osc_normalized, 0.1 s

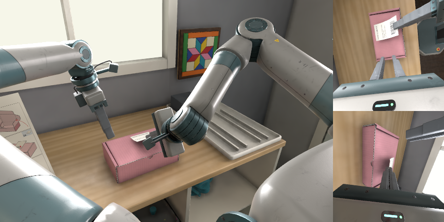R 578 47 116, 80 2 -60, 60 2 80, 0. L 626 174 150, 1 -24 -97, -100 -2 0, 28. Base. Camera 12 301 534, 78 -43 -46, -48 -88 1

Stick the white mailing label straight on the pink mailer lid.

[-0.003, 0.001, -0.027, 0.000, 0.000, 0.000, 1.00, 0.015, -0.122, -0.030, 0.060, 0.003, 0.001, 0.56, 0.000, 0.000, 0.000]
